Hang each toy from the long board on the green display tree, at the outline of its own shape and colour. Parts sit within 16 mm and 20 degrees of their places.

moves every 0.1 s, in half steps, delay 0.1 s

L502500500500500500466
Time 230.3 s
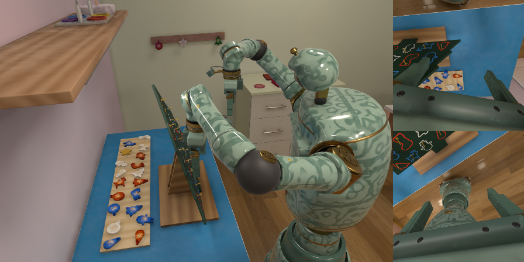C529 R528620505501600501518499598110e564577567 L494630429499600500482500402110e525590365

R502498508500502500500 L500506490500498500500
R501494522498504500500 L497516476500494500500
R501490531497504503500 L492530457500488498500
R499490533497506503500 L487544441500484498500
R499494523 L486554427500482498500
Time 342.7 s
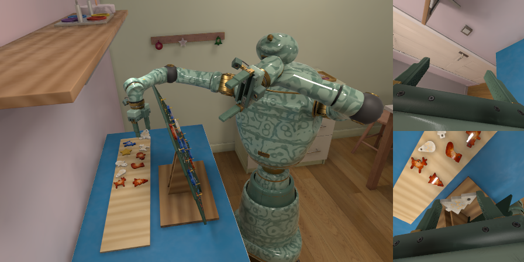C529 R431657534506600495541502591070e460609601 L512574419428515433489594533110e616590434

R553410525507470511500
R557412526507470511500
R563418525507470513500
R568424522507468515500
R573436517510468516500
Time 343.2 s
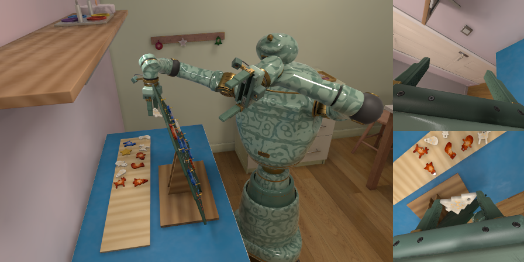C529 R445633541494600501515500599070e463603607 L512573419428515433489594533110e616590434

R574448510512470516500
R574464500512470518500
R574478490515470519500
R573494480516472519500
R569506470516474519500
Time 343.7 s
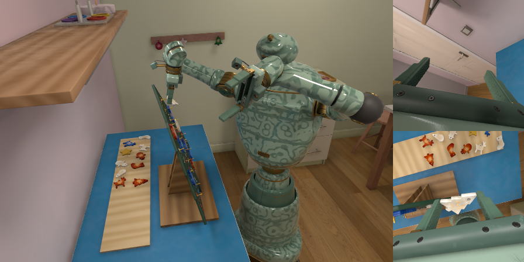C529 R464622543475597507487489599070e466594606 L512573419428515432489594533110e616590434

R565520461518474518500
R562528456518474518500
R559536450521476520500
R554542447521476520500
R549548442520476518500e522468376
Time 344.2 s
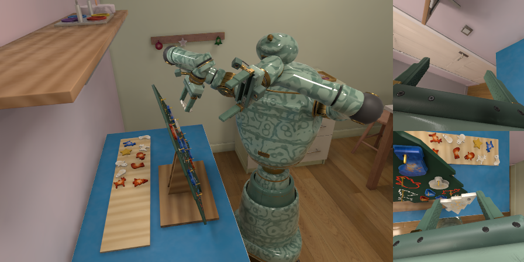C529 R481627532455588516469468590070e466582585 L512573419428515432489594533110e616590434

R544552439520476518500e535472371
R538554438523478520500
R533556435523478520500
R526556435523478520500
R521556438523478520500
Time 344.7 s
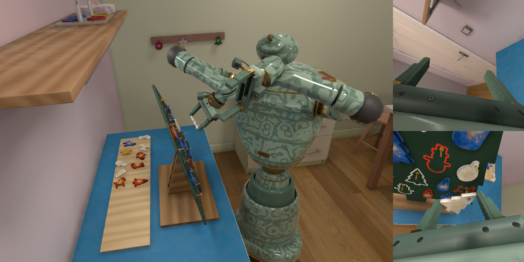C529 R491641516435573521461444573070e475577550 L512574419428515432489594533110e616590434

R513554440523478520500
R507552441523478521500
R502548444523480521500
R497542451523480521500e557536432
R491534459523482520500e548530448
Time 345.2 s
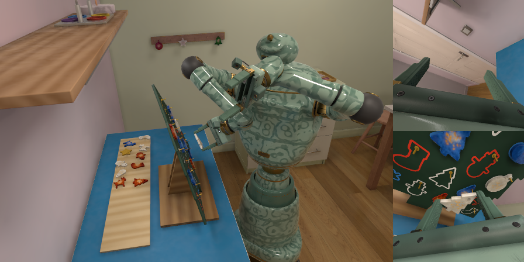C529 R494654502420556522462424553070e492582524 L512574419428515432489594533110e616590434

R487526470520484518500
R492514483511490512500
hold
R500500500500500500500
R500500502
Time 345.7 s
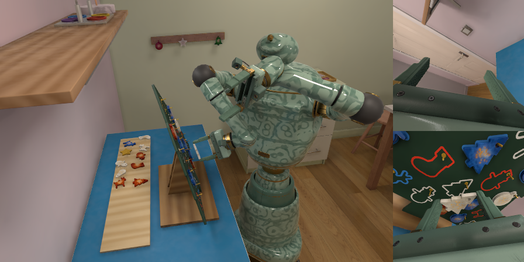C529 R491661494410540519468412536070e501587515 L512573419428515432489594533110e616590434

hold
hold
R492500502
R484504502
R482504502
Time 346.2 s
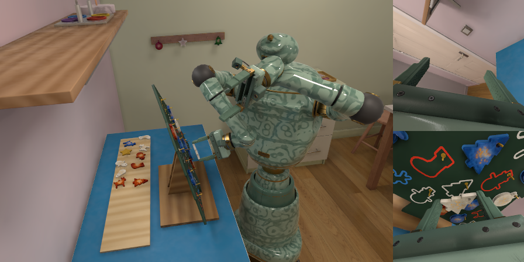C529 R490661494410540519468412535070e501587515 L512573419428515433489594533110e616590434

R482504502
R482504500
R479504498
R477506499
R477506499
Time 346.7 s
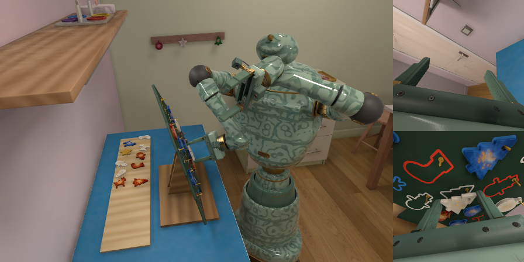C529 R485663493410540519468412536070e498588517 L512574419428515433489594533110e616590434

R484504500
R492502500
R496502499
hold
hold
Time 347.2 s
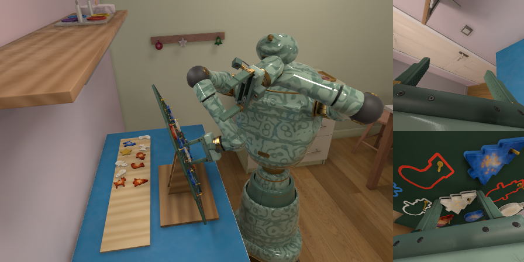C529 R481664493410540519468412535070e496589517 L512574419428515433489594533110e616590434

hold
R502498502500500500510
R502498502500500500507
hold
hold
R509496502
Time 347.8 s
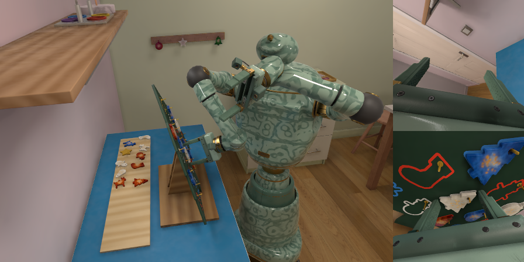C529 R481664493410540519468412535077e496589517 L512574419428515433489594533110e616590434

R526492505
R543482511493504497500
R556472520482512494500e502484508
R545464529474518492489e486482520
R522464534472520492500e470476533
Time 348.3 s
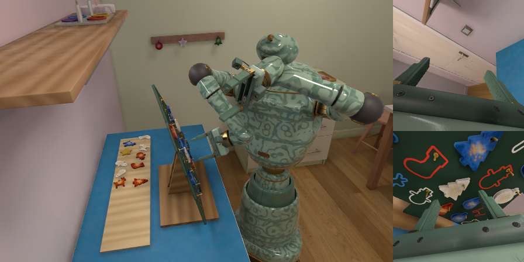C529 R491659496413544520468417545075e498586517 L512574419428515433489594533110e616590434

R506462538470522492500e471464543
R500458539469524490500
R499454543471526490500
R496452548472526492500
R492450547472524494500
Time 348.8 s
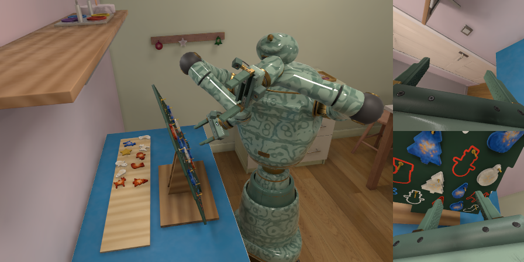C529 R493648507422558523474436572066e489578530 L512574419428515433489594533110e616590434

R490450547472524494500
R490450547472526494500e471470580
R488450548472526494500e475474583
R486452548472526494500e474484586
R484458547474526493500e474492586
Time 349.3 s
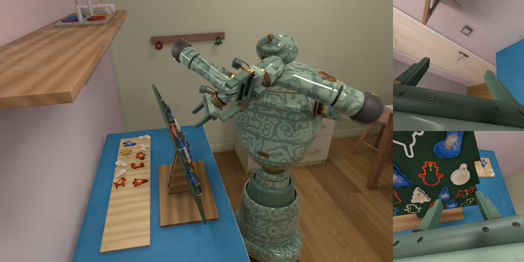C529 R490635519431569523490460591066e479571551 L512574419428515433489594533110e616590434

R483462543474526493500
R482464539472526494500
R479468535472526494500
R477472534474526493500
R474476532476528493500
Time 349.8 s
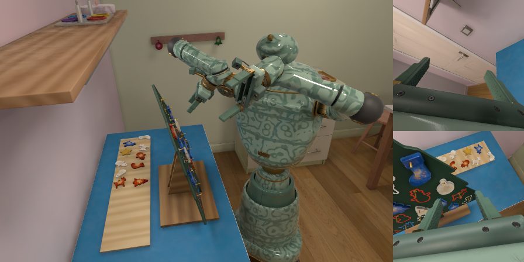C529 R484625530441579519511485598066e473571575 L512573419428515433489594533110e616590434

R472480529476528493500
R471484525474528493500
R468488523474528493500
R466492520476528493500e486540546
R465496518478530493500
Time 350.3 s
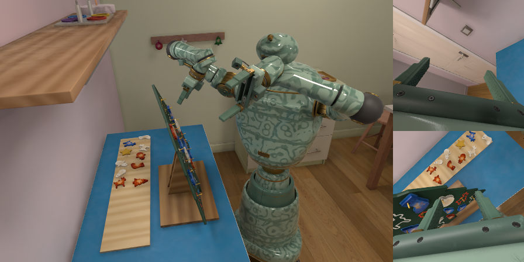C529 R476621537452587512536507593066e470578593 L512573419428515433489594533110e616590434

R460500515478530495500
R457502511478530495500
R459504509480530494500
R458508505482528494500
R468508503487520495500
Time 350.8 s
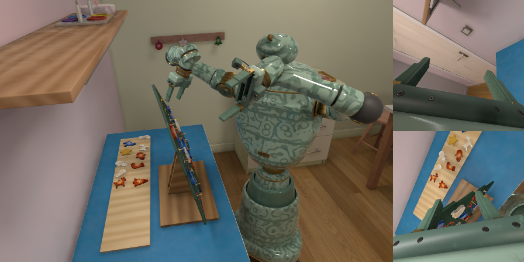C529 R465621540460592507562521576066e467589603 L512573419428515433489594533110e616590434

R486502501494510499500
R498498500
hold
hold
R484506500493510497500
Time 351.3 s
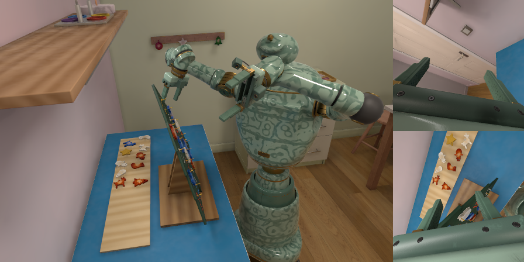C529 R462622540462592505567524570066e466592605 L512573419428515433489594533110e616590434

R467512499487522495500
R454518498484528493500
R450520495484530493500
R449526491484532493500
R448530489483532496500
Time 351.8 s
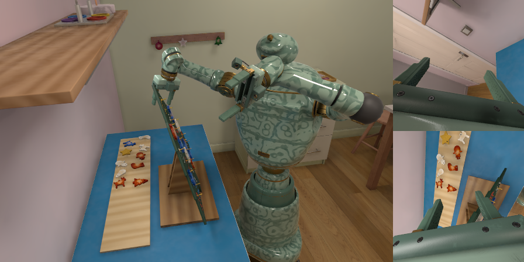C529 R452626538468595501582527551066e464598606 L512573419428515433489594533110e616590434

R448534487485532495500
R449536485485534495500
R451542480485534495500
R452546480485534497500
R456552477485534497500
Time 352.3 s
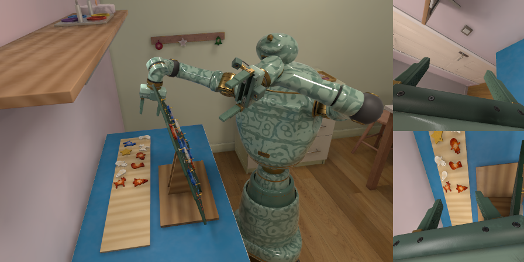C529 R438637534473596497594527518066e462604605 L512574419428515433489594533110e616590434

R457556475485532497500
R461562472485532497500
R466568469485534497500
R470572466485534497500
R472576465485532497500
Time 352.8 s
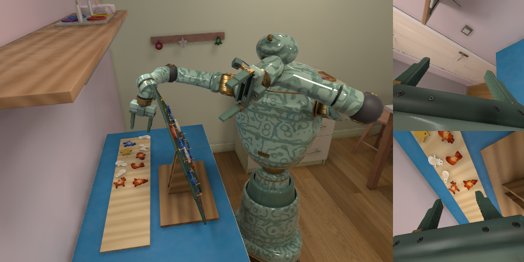C529 R427654526475597493596523484066e460609601 L512573419428515432489594533110e616590434

R476578464485532497500
R480580464485534497500
R484582463483534498500
R485582462483532498500
R488580466483532498500
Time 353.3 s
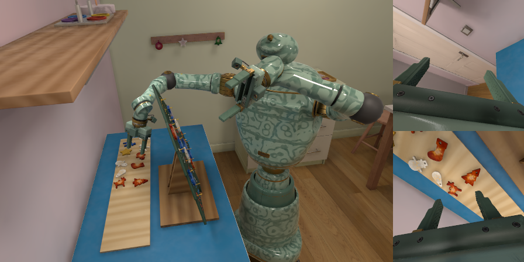C529 R421676516476596487586515452066e457616593 L512574419428515432489594533110e616590434

R493578467483532498500
R495576468483532498500
R496568472481530496500e500528480
R497558478483528496500e500522484
R500544484487524497500
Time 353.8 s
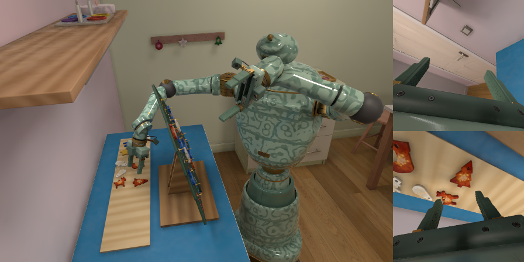C529 R418696508475595480568503427066e456625586 L512573419428515432489594533110e616590434

R502524489491514498500
R501506496
hold
hold
R502524500500498502500
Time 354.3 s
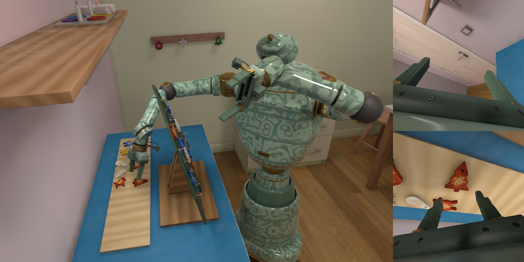C529 R418701506474594478561498421066e456628584 L512573419428515433489594533110e616590434

R502548500
R502550500
R500534500
R500516502
R500506502500500500460
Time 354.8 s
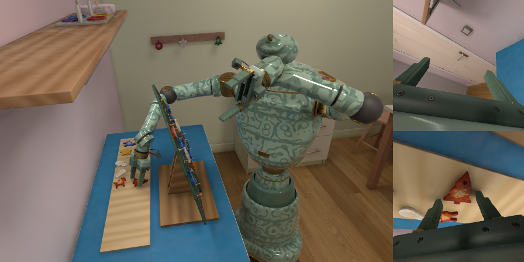C529 R418711506474594478562499421066e457632582 L512574419428515433489594533110e616590434

R500502500500500500460
R502502500500500500460
R502502500500500500490
R502502500500500500490
R502502500500500500490
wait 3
R500486500
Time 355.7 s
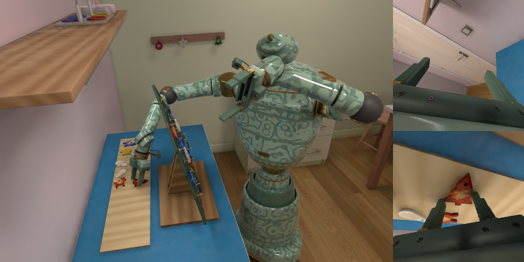C529 R418711506474594478562499421054e457632582 L512573419428515433489594533110e616590434

R500466502502498500500
R502438510508488500500
R505418521516478498500
R507414531520472498500
R511420539520470498500
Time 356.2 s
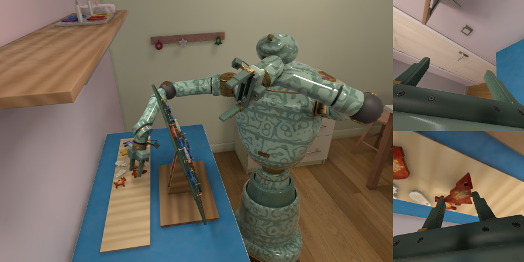C529 R419697509476595482570504429054e456627584 L512573419428515432489594533110e616590434

R514418546520470498500
R517412549522470497500
R520408553520468498500
R524406552520468498500
R528408553518470500500
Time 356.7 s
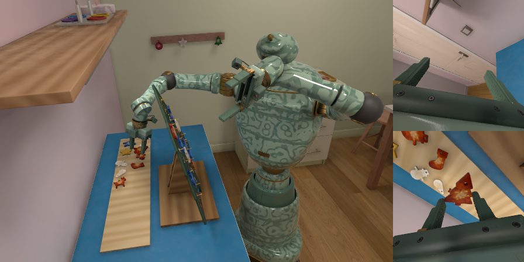C529 R423674522480598493588515454054e457617593 L512574419428515433489594533110e616590434

R534410552518470500500
R540412551518468500500
R545414547518468500500
R555418543517468502500
R564424539517468502500e513474522
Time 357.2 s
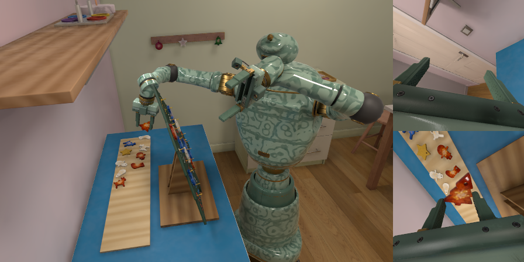C529 R433650535479598503596521485054e460610603 L512574419428515433489594533110e616590434

R571434533517466502500e512472518
R576442528517466502500
R582450521517466504500
R587458513517466504500
R587468505515466505500
